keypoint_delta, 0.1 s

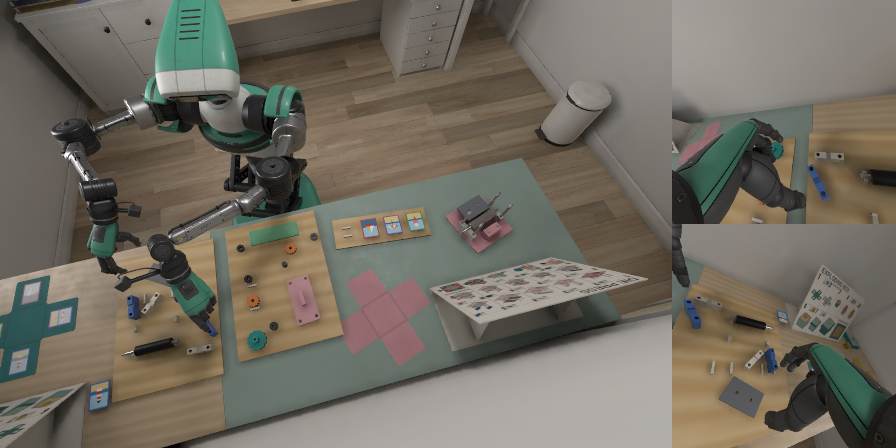R -628 848 315, 0 100 0, -31 0 -95, 69, tips 15 5 124, 24 89 125, 6 89 126, -10 40 66, -22 39 59. L -398 852 150, -17 97 -16, -68 0 73, 57, tips 15 2 124, 15 -96 125, 6 -43 74, -10 -40 66, -21 -39 60. Base. Camera 1021, -3 90 43, 100 4 0

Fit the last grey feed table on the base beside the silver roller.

R500508500501501504498501495t500500500i500500500m500500500r500500500l500500500 L497512501497501503503501496t500500500i500499500m500500500r500500500l500500500 B500500500
